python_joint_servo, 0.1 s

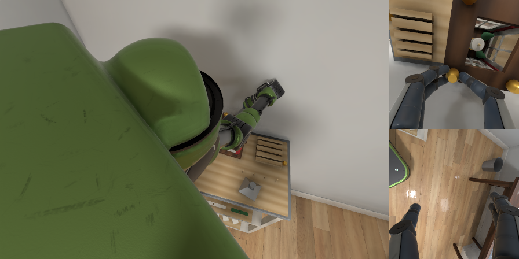R joints 21 -21 111 0 -105 -1, 340 -316 110, 40 -15 -90, 85 -31 43, 126, tips 0 -75 146, 12 74 147, -12 74 147. L joints 27 40 50 -35 -105 -68, 574 539 210, 3 -3 -100, -81 59 -4, 17, tips 0 17 144, 12 -17 147, -12 -18 146. Torso joints 842. Base. Head 68 55. Camera 62 69 998, 22 54 -82, 93 -38 0
right.servo_j([0.360, -0.366, 1.938, 0.000, -1.827, -0.009])
right.gripper.move(0.126)
right.move_thumb(0.000, -0.075, 0.146)
right.move_index(0.012, 0.074, 0.147)
right.move_middle(-0.012, 0.074, 0.147)
left.servo_j([0.479, 0.693, 0.865, -0.603, -1.837, -1.194])
left.gripper.move(0.017)
left.move_thumb(0.000, 0.017, 0.144)
left.move_index(0.012, -0.017, 0.147)
left.move_middle(-0.012, -0.018, 0.146)
torso.move(0.842)
base.move(0.000, 0.000, 0.000)
head.move(1.181, 0.952)

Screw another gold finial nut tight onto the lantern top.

right.servo_j([0.361, -0.368, 1.939, 0.000, -1.827, -0.010])
left.servo_j([0.475, 0.556, 1.111, -0.651, -1.570, -1.727])
left.gripper.move(0.002)
left.move_thumb(0.000, 0.011, 0.142)
left.move_index(0.012, -0.009, 0.144)
left.move_middle(-0.012, -0.013, 0.145)
